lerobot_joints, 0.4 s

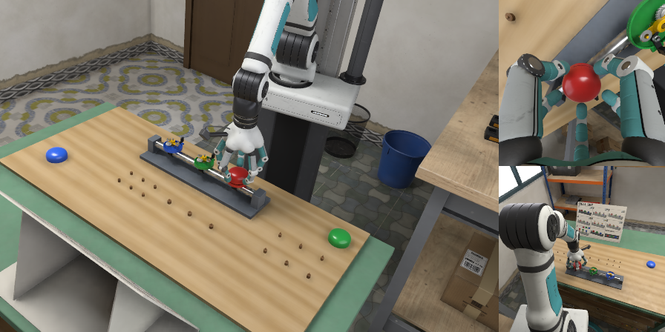R joints 1 16 125 0 40 -160, 481 -6 101, 0 0 -100, -93 36 0, 63, tips 0 -39 146, 37 -12 147, 23 32 146, -23 31 147, -37 -12 146. Torso joints 602. Base. Camera 1396 268 812, -78 -21 -58, -34 93 12
{"j1.pos": 0.9, "j2.pos": 15.6, "j3.pos": 124.7, "j4.pos": -0.1, "j5.pos": 40.0, "j6.pos": -159.8, "grip.pos": 40, "thumb_x.pos": 0.0, "thumb_y.pos": -39.4, "thumb_z.pos": 146.4, "index_x.pos": 37.3, "index_y.pos": -12.4, "index_z.pos": 146.6, "middle_x.pos": 23.2, "middle_y.pos": 31.8, "middle_z.pos": 146.2, "ring_x.pos": -23.3, "ring_y.pos": 31.5, "ring_z.pos": 146.5, "little_x.pos": -37.2, "little_y.pos": -12.2, "little_z.pos": 146.1, "t1.pos": 602.0, "forward.pos": 0.0, "left.pos": 0.0, "turn_left.pos": 0.0}

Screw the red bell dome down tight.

{"j1.pos": 1.1, "j2.pos": 15.5, "j3.pos": 124.7, "j4.pos": 0.4, "j5.pos": 39.9, "j6.pos": -167.3, "grip.pos": 40, "thumb_x.pos": 0.0, "thumb_y.pos": -38.6, "thumb_z.pos": 146.6, "index_x.pos": 37.4, "index_y.pos": -12.4, "index_z.pos": 146.5, "middle_x.pos": 22.6, "middle_y.pos": 31.3, "middle_z.pos": 146.1, "ring_x.pos": -23.0, "ring_y.pos": 30.8, "ring_z.pos": 146.4, "little_x.pos": -36.6, "little_y.pos": -12.1, "little_z.pos": 146.1, "t1.pos": 602.0, "forward.pos": 0.0, "left.pos": 0.1, "turn_left.pos": 0.0}
